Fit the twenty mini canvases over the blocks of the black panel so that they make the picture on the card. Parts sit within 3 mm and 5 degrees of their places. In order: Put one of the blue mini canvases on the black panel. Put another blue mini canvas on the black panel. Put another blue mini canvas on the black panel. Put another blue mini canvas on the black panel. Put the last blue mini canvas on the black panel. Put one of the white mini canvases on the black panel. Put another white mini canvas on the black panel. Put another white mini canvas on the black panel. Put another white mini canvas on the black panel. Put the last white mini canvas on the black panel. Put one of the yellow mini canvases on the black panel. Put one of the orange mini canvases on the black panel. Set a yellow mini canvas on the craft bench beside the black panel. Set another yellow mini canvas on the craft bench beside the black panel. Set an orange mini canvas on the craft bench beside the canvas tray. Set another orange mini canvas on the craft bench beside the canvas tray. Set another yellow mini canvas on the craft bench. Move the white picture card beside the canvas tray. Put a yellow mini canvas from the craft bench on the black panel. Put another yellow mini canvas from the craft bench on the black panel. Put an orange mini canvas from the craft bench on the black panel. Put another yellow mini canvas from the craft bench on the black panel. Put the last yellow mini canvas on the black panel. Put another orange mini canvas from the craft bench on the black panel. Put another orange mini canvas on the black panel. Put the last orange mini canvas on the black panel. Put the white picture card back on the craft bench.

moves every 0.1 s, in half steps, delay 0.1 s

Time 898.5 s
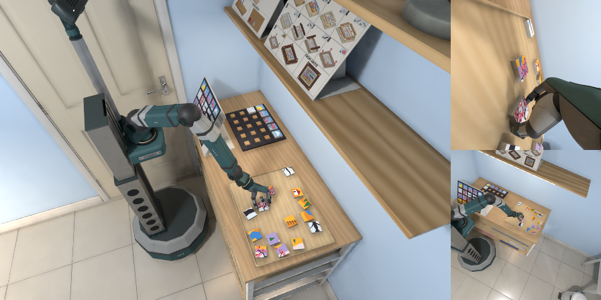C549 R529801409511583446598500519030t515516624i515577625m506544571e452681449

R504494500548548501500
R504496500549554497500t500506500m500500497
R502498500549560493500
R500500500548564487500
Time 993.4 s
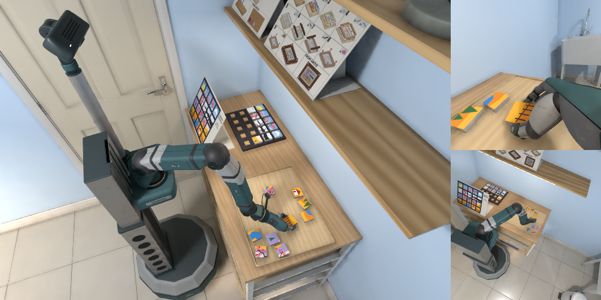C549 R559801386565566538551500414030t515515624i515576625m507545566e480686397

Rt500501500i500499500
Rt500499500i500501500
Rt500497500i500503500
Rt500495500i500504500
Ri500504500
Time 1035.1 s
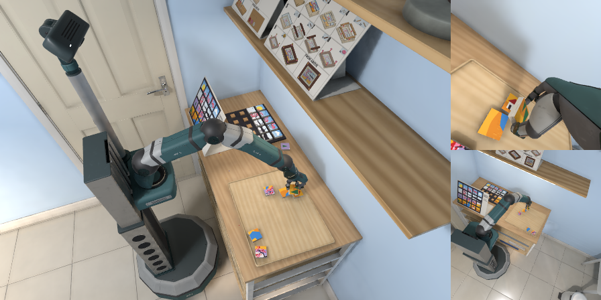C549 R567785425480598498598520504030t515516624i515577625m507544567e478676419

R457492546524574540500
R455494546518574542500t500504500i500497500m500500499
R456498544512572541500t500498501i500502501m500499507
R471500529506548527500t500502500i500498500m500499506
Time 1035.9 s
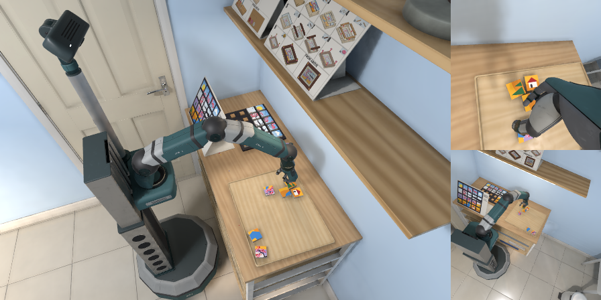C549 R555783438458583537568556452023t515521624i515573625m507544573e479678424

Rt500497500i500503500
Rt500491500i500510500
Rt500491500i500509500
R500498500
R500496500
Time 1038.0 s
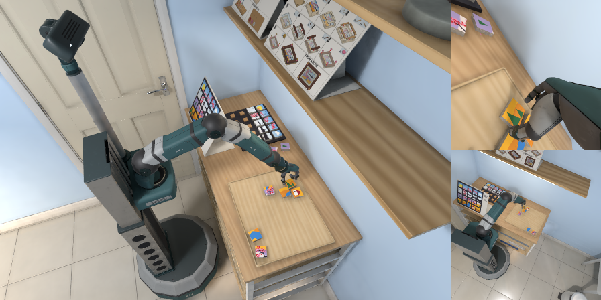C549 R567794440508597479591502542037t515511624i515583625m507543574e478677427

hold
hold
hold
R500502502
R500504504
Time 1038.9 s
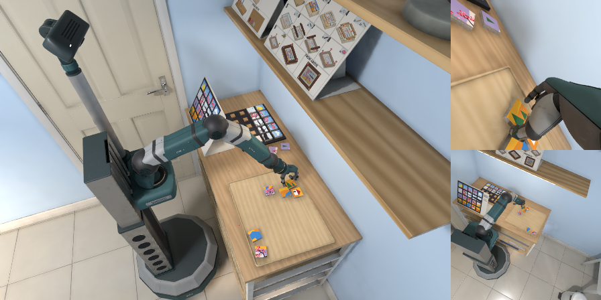C549 R567798441511597478590500545037t515511624i515583625m507543574e479680428

R500514500
hold
hold
R500500500
Rt500506500i500495500
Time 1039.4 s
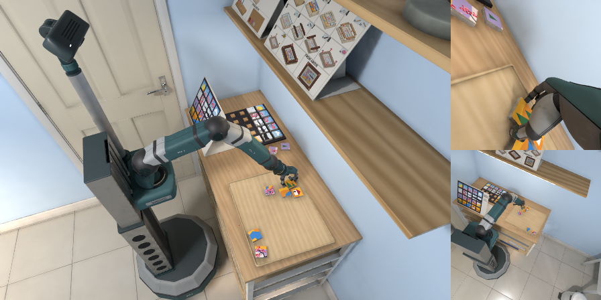C549 R567801441511597478590500545037t515511624i515583625m507543574e480682428

hold
Ri500495500
Rt500504500i500495500
Rt500501500i500498500
Rt500504500i500495500m500500497
R500496500
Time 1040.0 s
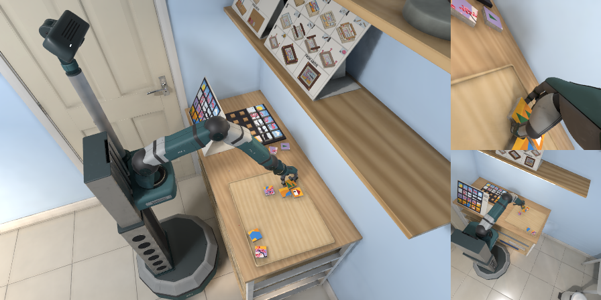C549 R567801441511597478590500545030t515515624i515578625m507543574e480682428

R500480500t501506500i501495500m500500497
R500462502i501494499m500500497
R501450506500498500500t501506499m500500497
R502452518t500506499m500500497
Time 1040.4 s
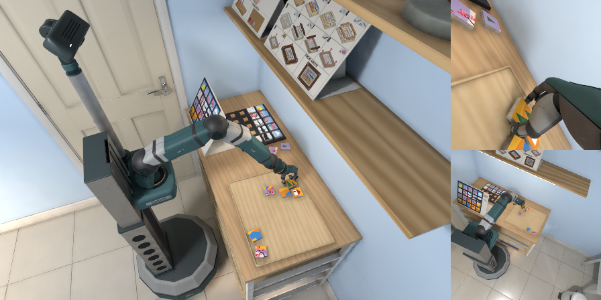C549 R567797441512597478590499545029t515516625i515577626m507544571e479679428

R509468549500492502500m500500497
R516486582500486502500
R524498613500482500500
R526500631500480500500
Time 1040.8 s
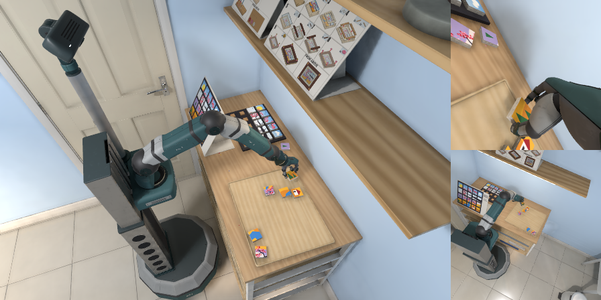C549 R569790450512597478587500549029t515516624i515577625m507544567e477677432

R527502637500480500500
R526506633500482498500
R520526608502486498500
R513546578502492500500
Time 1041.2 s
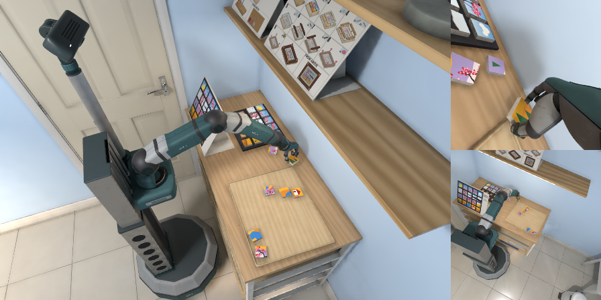C549 R575791477515597480579501561029t515516624i515577625m507544567e479687443

R506556543506504505500
R505548515513518507500
R504528500525538512500
R505510494537554517500
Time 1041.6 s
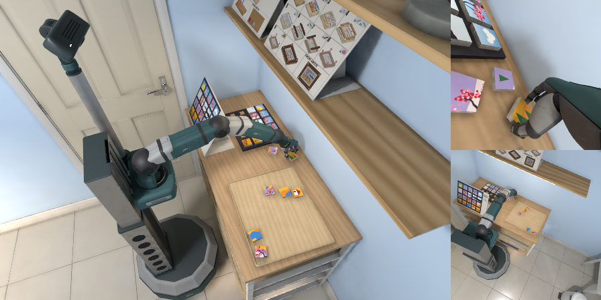C549 R577800487511598484581501559029t515516624i515577625m507544567e481700448

R503500492543564516500
R501500490547566514500
R501500490549564509500
R499502492550562505500
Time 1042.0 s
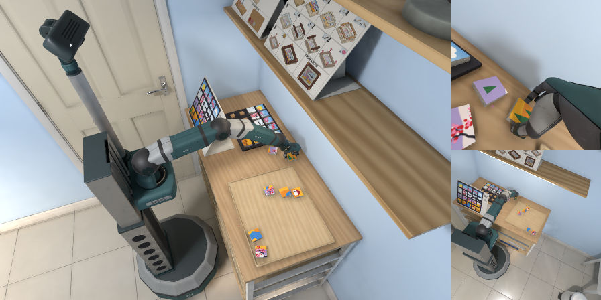C549 R577802487498599511598499521029t515516624i515577625m507544567e482701446

R497504492550556499500
R495502491549550495500
R495504491547542490500
R495506491547538486500
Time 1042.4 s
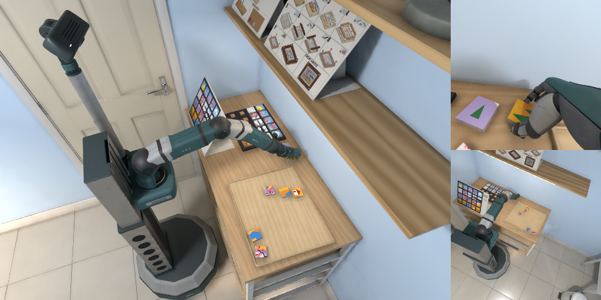C549 R577802487509590544598500481029t515516624i515577625m507544567e481697445

R495508493546532484500
R494508495542526484500
R494508495532518485500
R496506498521510488500
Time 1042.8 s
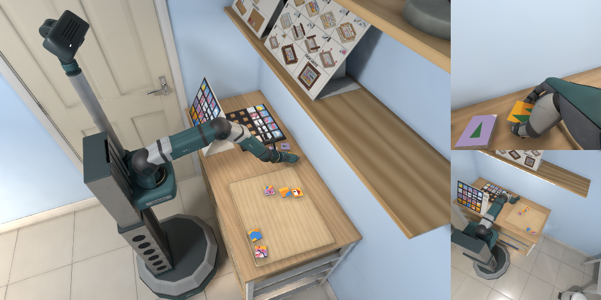C549 R577802486530570565591500458029t515516624i515577625m507544567e482698444

R498502500511504493500
hold
hold
hold
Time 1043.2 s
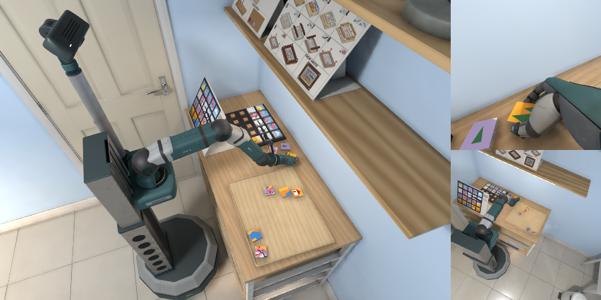C549 R576802486537561570589500454029t515516624i515577625m507544567e482701444

R502500500500500502500t500503500i500497500
Rt499500500i500499500
R500500498500500500500t500498500i500502500
Rt500496500i500504500
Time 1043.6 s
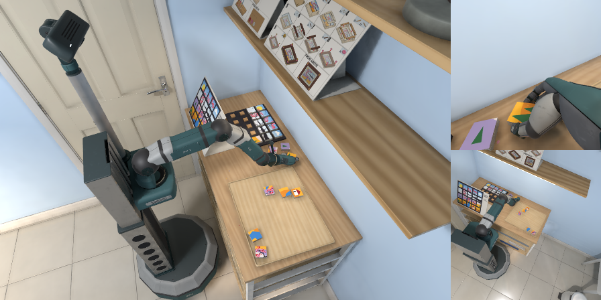C549 R576802486536562570589500454030t515515624i515577625m507544567e482701444

Rt500496500i500504500
hold
Ri500502500m500500504
Rt501499500m500500505
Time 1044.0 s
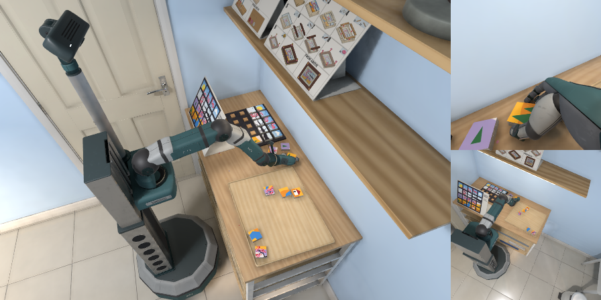C549 R576802486536562570589500454036t514511624i515581625m507544567e482701444

R500490500m500500506
R500470500
R498452498
R496442496m500500501
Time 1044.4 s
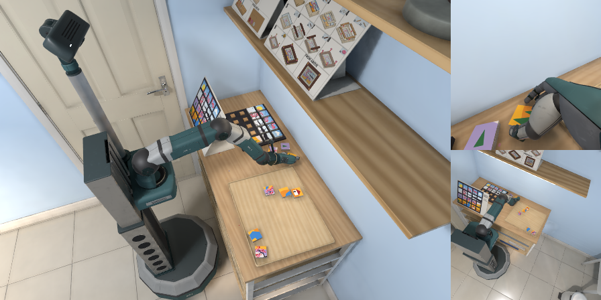C549 R576799486536562570589500454037t515511624i515582625m507543573e482699444

R488452477498502502500
R473472449498506502500
R455490419496508502500
R443498396496512504500
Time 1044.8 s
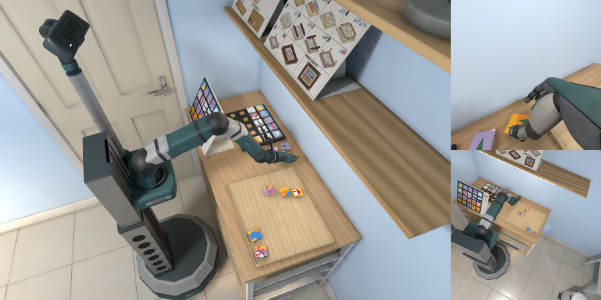C549 R572791479538563568587500452037t515511624i515582625m507543574e480688442

R437500384493514505500
R433500377493516505500
R433500375494516503500
R433500375494518503500
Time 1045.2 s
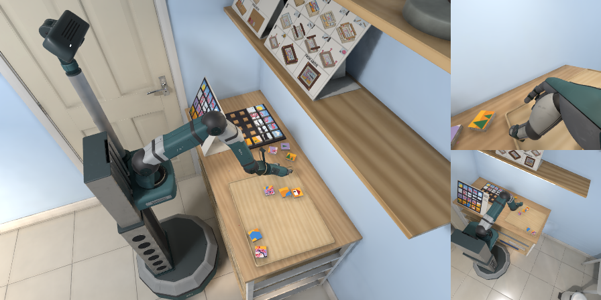C549 R560790455543566562582500443037t515511624i515582625m507543574e478678432

R433500377493518505500
R431500377493520505500
R433500375493520505500
R434502373493522505500
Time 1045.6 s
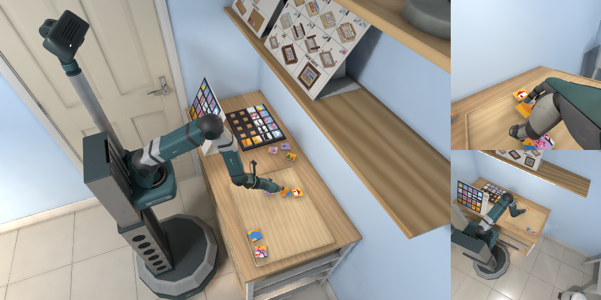C549 R546790429548570553574500433037t515511624i515582625m507543574e476671420

R434502373495524506500
R434500373495526506500
R434500373495526508500
R434500373495526508500
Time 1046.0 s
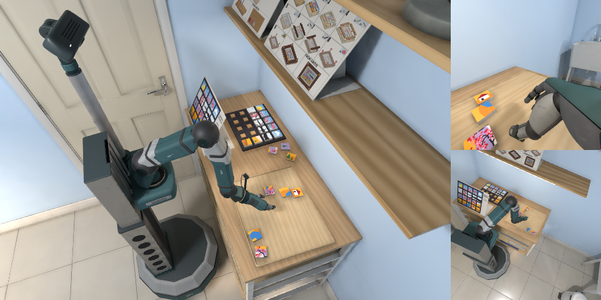C549 R533790404553574542562500421037t515511624i515582625m507543574e472667407

R434502373495528506500
R433506377495528506500
R444514392495524506500
R460522418497518506500
